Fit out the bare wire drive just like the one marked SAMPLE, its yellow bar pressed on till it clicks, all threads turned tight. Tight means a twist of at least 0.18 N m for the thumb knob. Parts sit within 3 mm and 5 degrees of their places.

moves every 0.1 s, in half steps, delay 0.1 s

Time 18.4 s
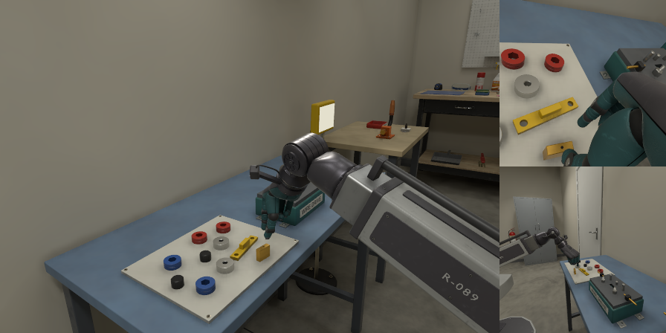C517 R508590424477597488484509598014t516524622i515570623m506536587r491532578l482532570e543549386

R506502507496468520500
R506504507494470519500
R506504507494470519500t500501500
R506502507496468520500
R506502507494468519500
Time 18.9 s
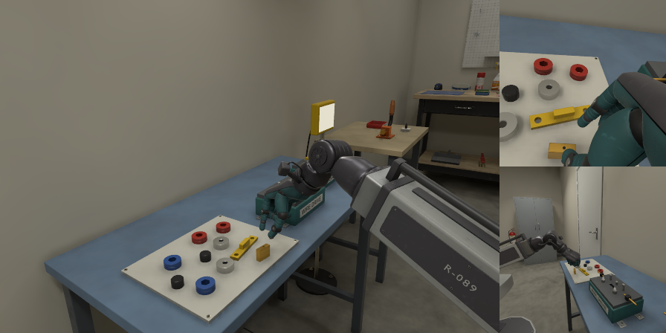C517 R509591425466591475455507589014t516524622i515570623m506536587r491532578l482532570e554553394

R506504507493470521500
R503506508493470521500
R503508508494470519500
R505516509496478514500
R508524508498486510500
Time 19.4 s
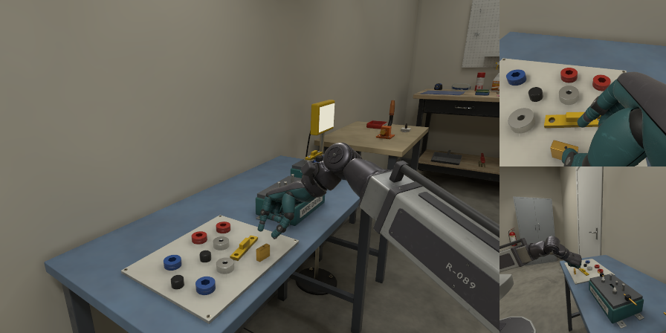C517 R509592426459582461432501573013t516525622i515570623m506536587r491532578l482532570e562558405

R504520506
hold
hold
hold
hold
R494520493
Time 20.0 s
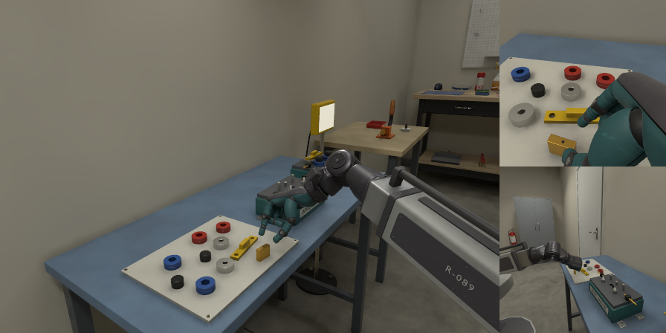C517 R510595426458581459429500570013t516525622i515570623m506536587r491532578l482532570e564562408

R488540486
R488544488
R490536492
R495520496500498500500
R498506499
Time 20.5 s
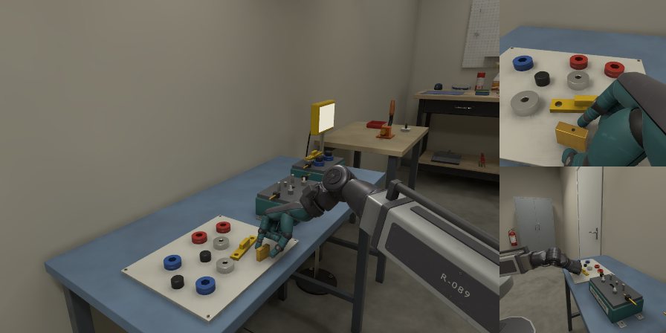C517 R507603424458581458429500570013t516525622i515570623m506536587r491532578l482532570e563569406

hold
hold
Rt500502500i500495500
Rt499505500i500492499
hold
Rt500505500i501495499
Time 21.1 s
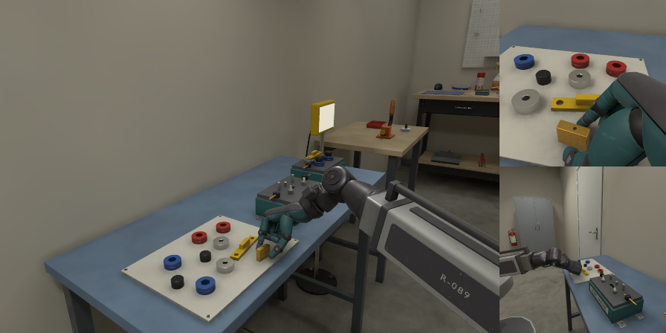C517 R507604423459581458428500570007t515528622i515564623m506536587r491532578l482532570e562569406

Rt500505500
Ri500501500
Rt500505500i499503501
Rt500505500i499503501
Ri500501500
